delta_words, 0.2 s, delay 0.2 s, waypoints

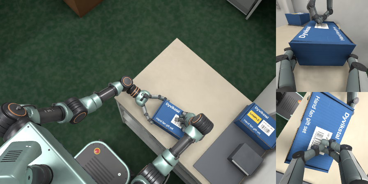R 224 1319 234, -21 95 22, 15 -19 97, 0, tips 0 -2 140, 12 5 143, -12 4 142. L 112 1372 300, 77 31 -55, -58 1 -81, 126, tips 0 73 146, 12 -71 146, -12 -69 147. Base. Camera 2234, 0 96 28, 100 0 0

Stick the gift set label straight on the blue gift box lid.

R left 13 down 1 away 8 tipaway 0t500504499i500496498m500496499 L right 0 tipaway 0 close 15t500484504i500505502m500518504 B500500500
